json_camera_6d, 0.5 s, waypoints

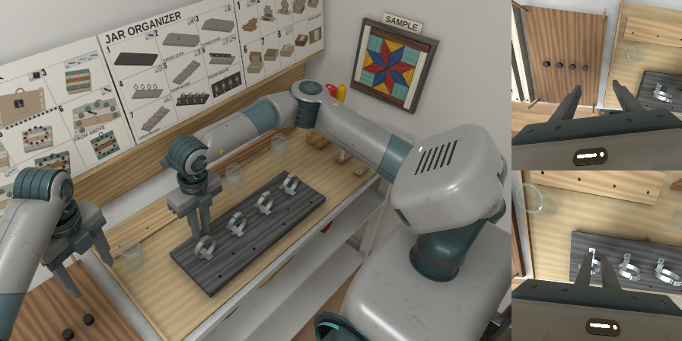R -142 156 983, 0 73 68, 71 -48 51, 20. L -346 219 796, 0 73 68, 51 -59 63, 77. Base. Camera 887, 0 -73 -68
{"right": {"position": [-0.142, 0.156, 0.983], "rotation": [-0.702, -0.488, 0.518, 0.712, -0.479, 0.513], "gripper": 0.020}, "left": {"position": [-0.346, 0.219, 0.796], "rotation": [-0.862, -0.347, 0.370, 0.507, -0.589, 0.629], "gripper": 0.077}, "base": [0.000, 0.000, 0.000]}

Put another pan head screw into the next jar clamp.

{"right": {"position": [-0.017, 0.013, 1.033], "rotation": [-0.702, -0.472, 0.533, 0.712, -0.477, 0.515], "gripper": 0.020}, "left": {"position": [-0.345, 0.219, 0.796], "rotation": [-0.862, -0.347, 0.370, 0.507, -0.588, 0.630], "gripper": 0.077}, "base": [0.000, 0.000, 0.000]}
